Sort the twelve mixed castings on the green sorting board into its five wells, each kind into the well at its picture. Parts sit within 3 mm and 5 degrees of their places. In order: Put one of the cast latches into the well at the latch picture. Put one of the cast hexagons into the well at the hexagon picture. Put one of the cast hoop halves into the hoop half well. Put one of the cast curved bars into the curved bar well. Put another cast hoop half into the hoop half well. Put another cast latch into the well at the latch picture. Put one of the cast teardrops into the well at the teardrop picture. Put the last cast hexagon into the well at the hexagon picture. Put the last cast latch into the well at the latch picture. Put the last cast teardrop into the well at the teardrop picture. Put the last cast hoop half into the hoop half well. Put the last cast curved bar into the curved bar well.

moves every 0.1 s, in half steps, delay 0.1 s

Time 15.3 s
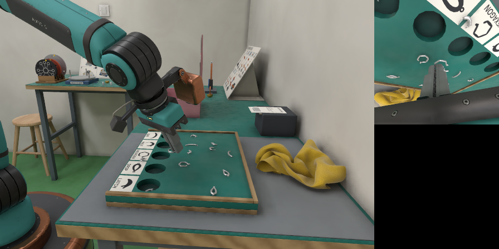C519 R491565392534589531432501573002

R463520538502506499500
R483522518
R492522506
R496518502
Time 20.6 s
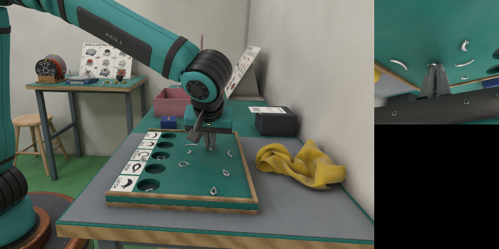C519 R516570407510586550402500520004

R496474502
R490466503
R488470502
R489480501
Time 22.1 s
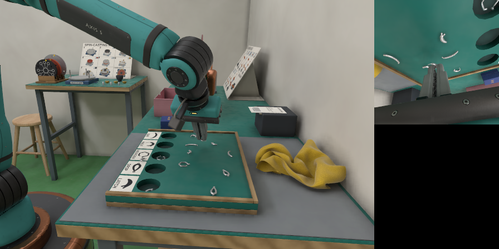C519 R507564409522586546407504536004

R413498515494550489500
R415506516492550489500
R422512515492550489500
R436512512493548490500
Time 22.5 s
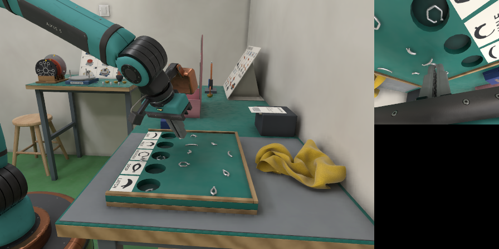C519 R494564412539586534421511561004

R452512508494544492500
R471518504494536494500
R485524501494526494500
R494526501496516497500
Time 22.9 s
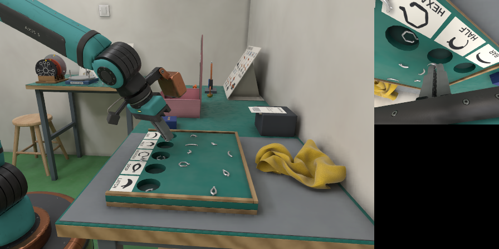C519 R488567412548585522437516576004

R497526499
R497520499
R497516499
hold
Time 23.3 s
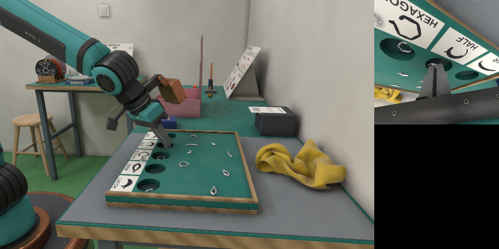C519 R488572412549585519440517578004

R498504501499500498505
hold
hold
hold
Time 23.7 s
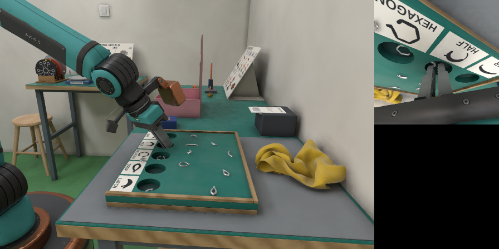C519 R488572412550585519440518578007

R498476501
R500458500501502502500
R511452499503510505500
R524460498506520508500
R541470501508530511500
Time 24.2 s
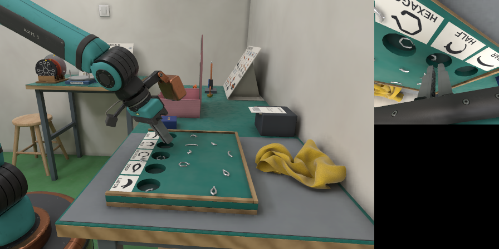C519 R488567412549585518442516580007

R555476500511538512504
R562484501511540512500
R561492499513542511500
R552498499513538511500
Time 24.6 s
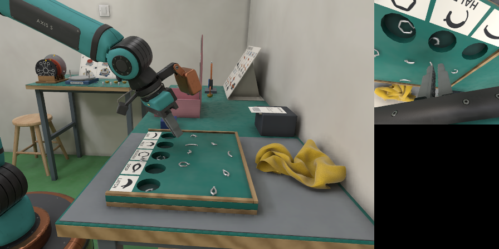C519 R497564412546588514459507591007

R538500498511532508500
R521500498507520505500
hold
hold
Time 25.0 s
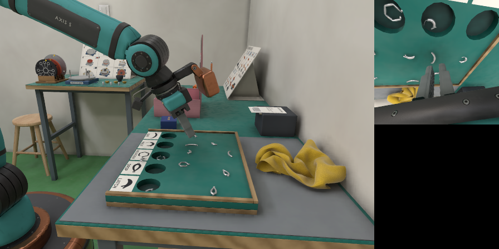C519 R504564412544589511475500597011

hold
R498496501
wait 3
R499510498500502500500
R499522498500504500500
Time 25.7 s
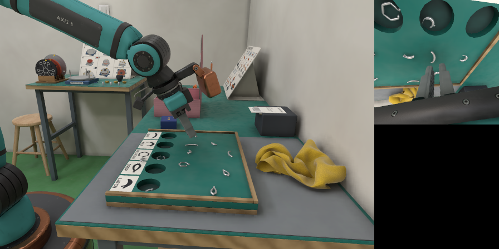C519 R504564412544589511475500597011

R499532498500506500500
R498530501
R498522501
R498512501
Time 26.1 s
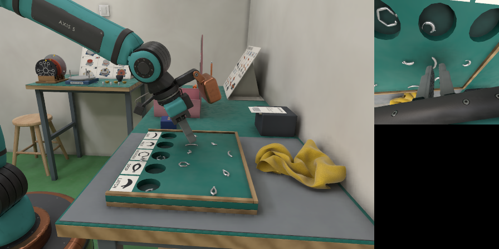C519 R504569412544589510478500598011

R497506499
R497502499
hold
R498498501500500500497
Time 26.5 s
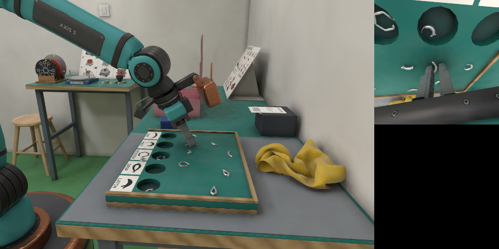C519 R504570412544589510478500598011

hold
R498498501500500500497
hold
R499496498
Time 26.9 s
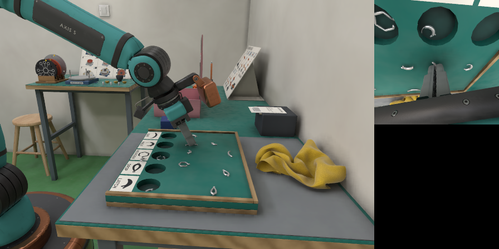C519 R504570412544589510478500598003

R499488498
R498480501
R494470506500500500508
R491466509
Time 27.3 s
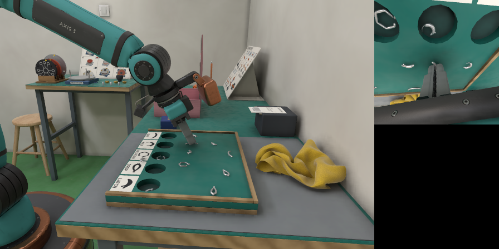C519 R504568412544589510478500598003

R492472506
hold
hold
hold
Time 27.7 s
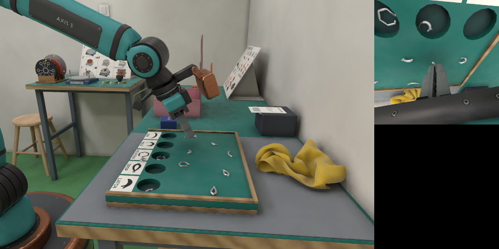C519 R503565413544589510478500598003

R498498501
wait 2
R480494518500512500500
R461490537500524500500
R434494563499534498500
R418500576499540498500
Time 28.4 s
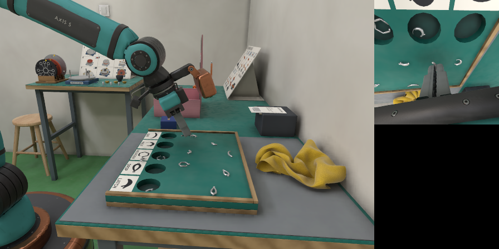C519 R498564418545589505488500599003

R424512570500542500500
R441516554500542500500
R465524532500536500500
R481528515500526500500
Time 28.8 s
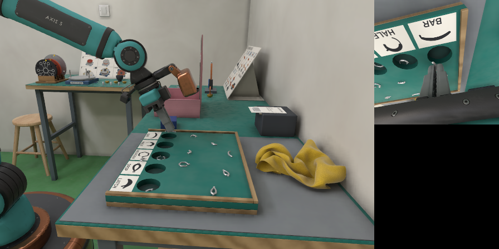C519 R488567428545589494511501599003

R491528505
R496526500
R498520501
R500514500500502500500
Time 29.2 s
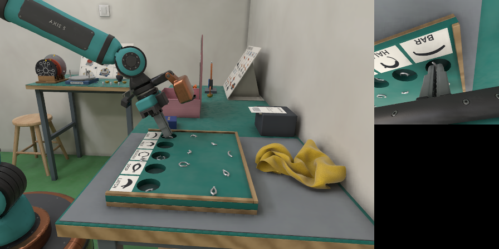C519 R487572428544589492517501598003

R500508500
R497504499502502499510
R497500499502500499506
hold
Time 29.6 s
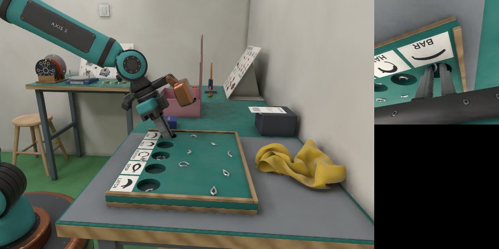C519 R487573428545589492518500598008

hold
hold
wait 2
R498478501
R503458501500502500500
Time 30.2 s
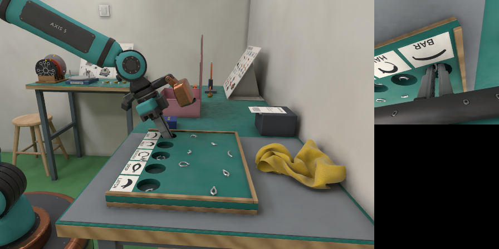C519 R487573428545589492518500598008

R521446500499512498500
R546450500498524496500
R580464500497536495500
R602474500497542495505
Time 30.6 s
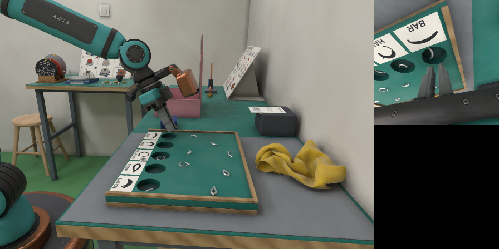C519 R493565428545589487528500596008

R598486500496542493500
R575496501496536493500
R543500500497524495500
R519498501
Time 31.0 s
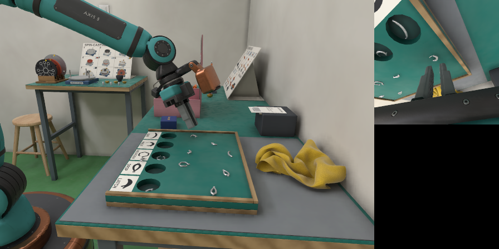C519 R507564428543587476548500588013

R504498500499504498497
hold
hold
hold
hold
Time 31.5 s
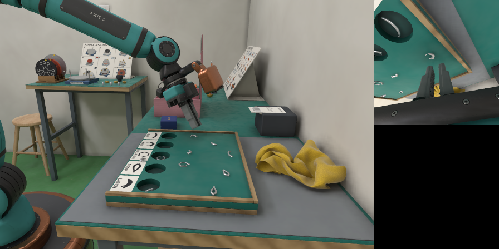C519 R508564428543586475550501587010

hold
hold
hold
R496496497
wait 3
R496510497
R498522496502502499500
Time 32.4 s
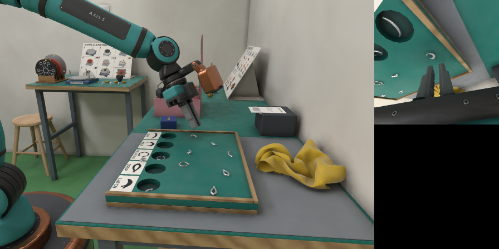C519 R508564428543586475550501587010

R498530496
R499530498
R497522499500502500500
R497514499
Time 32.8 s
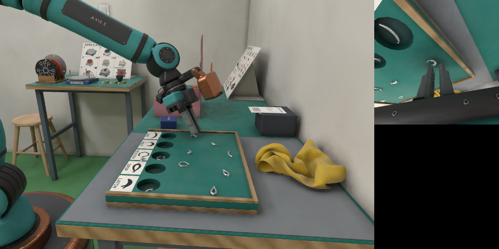C519 R508569428543587475550500586010

hold
hold
hold
R497498499500500500497
hold
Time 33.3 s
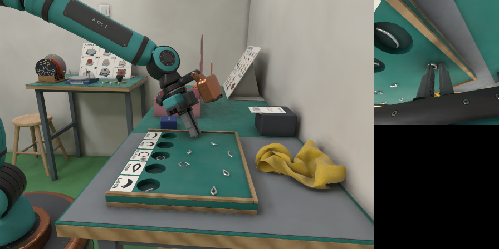C519 R507570428543587474551500586010

hold
R499498498500500500497
hold
hold
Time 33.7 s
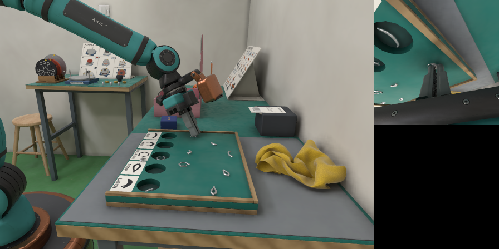C519 R507570428543587474551500586003

R497494499
R497486499
R496474497500500500508
R493466495
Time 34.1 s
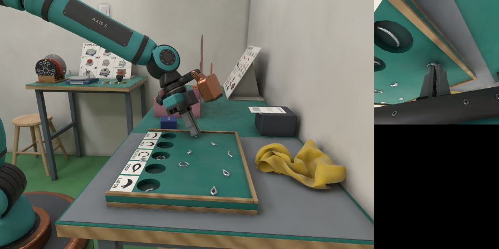C519 R507569428543587474551500586003

R490468494
R490478494
hold
hold
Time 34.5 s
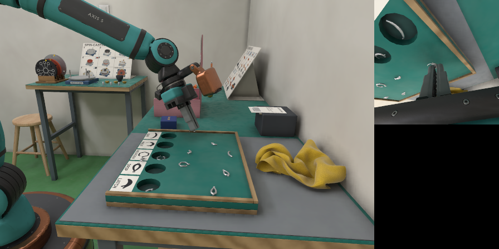C519 R506565427543587474551500586003

hold
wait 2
R483494489500498500500
R465490478500496500500
R441488461500494500500
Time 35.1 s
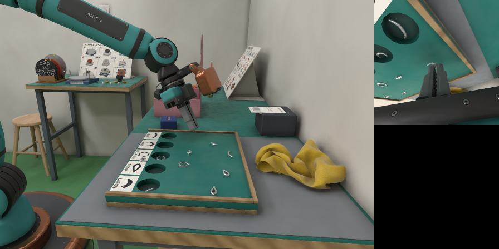C519 R504564426543587475550500586003

R423492450500494500500
R412502443500494500500
R412510441500494500500
R425514449500494500500
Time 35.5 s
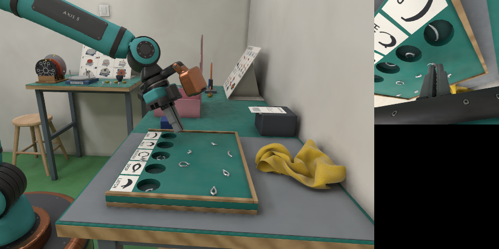C519 R492564417544587477547500588003

R443516462500494500500
R466520479
R484526491500496500500
R495528498
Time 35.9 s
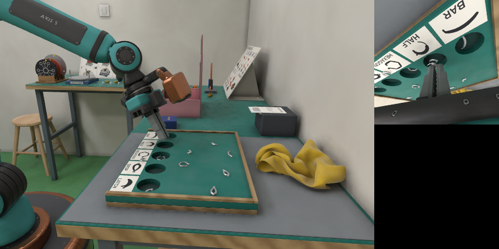C519 R485568412545587478544500590003

R497526499
R498520501
R497514499
hold
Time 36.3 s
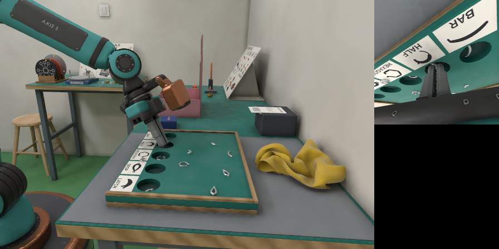C519 R485572412545587478544500590003

R498504501500500500510
R498500501500500500505
R498500501500500500497
hold
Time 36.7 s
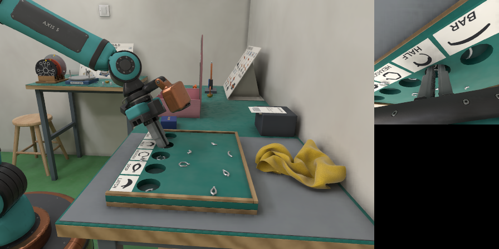C519 R485573412545587478544500590011

hold
R498498501500500500497
hold
hold
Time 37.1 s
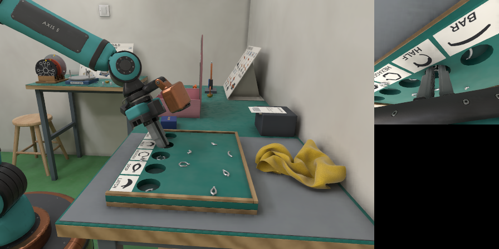C519 R485573412545587478544500590005

R499498498500500500504
hold
hold
R498496501
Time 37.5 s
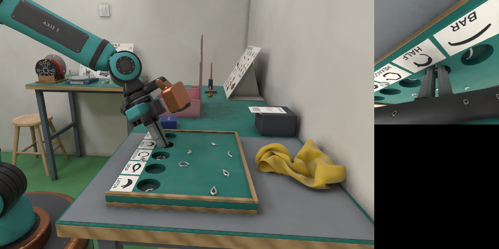C519 R485573412545587478544500590007

R498486501
R498468501
R512456501500504500500
R536452499499512498500
R572458498499522498500
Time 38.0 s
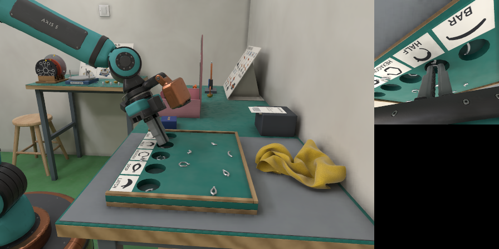C519 R485568412545587478545500589007

R606462498499528498500
R628472497499530498506
R640486498499532498500
R628498497499530498500
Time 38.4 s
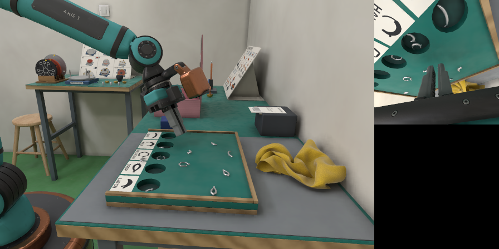C519 R502563412541586471558500582013

R603506497499528498500
R567506498499522498500
hold
hold
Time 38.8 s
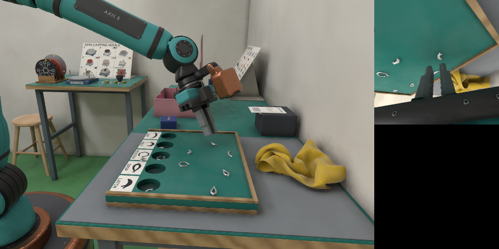C519 R519564412537586465569500572013

hold
hold
hold
R501510497500498500500
R500522496500496500500
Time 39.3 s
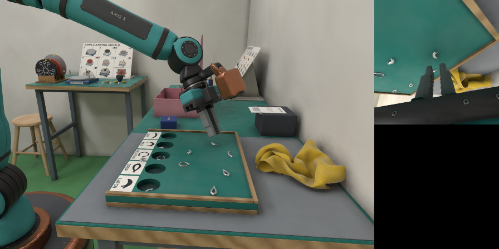C519 R520564412536586464570500571013

R500530496500494500500
R499530498
R497522499
R497514499
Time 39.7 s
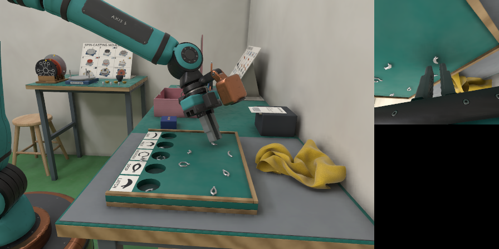C519 R520569411537586465568500573013

hold
hold
hold
R499498498500500500497
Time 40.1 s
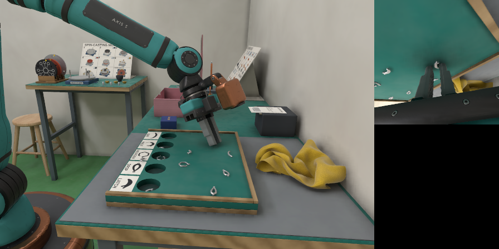C519 R520570411537586465568500573013

R499498498500500500496
hold
R499498498500500500497
hold
